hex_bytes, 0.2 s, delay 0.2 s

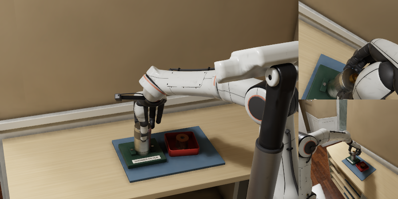R 3 976 1408, -1 100 -2, -12 2 99, 50, tips 20 31 176, 30 102 178, 5 102 178, -18 97 172, -40 100 156. Base. Camera 1095, 1 52 86, 100 -3 0

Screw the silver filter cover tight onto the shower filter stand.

8048097FE80880BC72C0080180F8007FB7F47FD800800800800800800800800800800800800
